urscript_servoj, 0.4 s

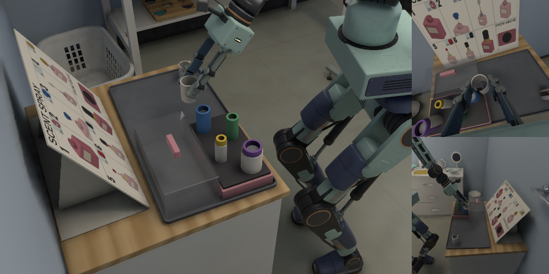R joints -58 15 -46 138 -50 -13 -126, 503 123 155, 61 16 -78, 25 -97 0, 40. Torso joints 332. Camera 560 975 803, -7 -72 -69, -99 13 -3
servoj([-1.0078, 0.2623, -0.8095, 2.4080, -0.8760, -0.2207, -2.1906])
rq_move(181)
set_torso([0.332])

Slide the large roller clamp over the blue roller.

servoj([-1.1322, 0.2229, -0.8549, 2.4630, -0.8015, -0.2271, -2.2812])
rq_move(188)
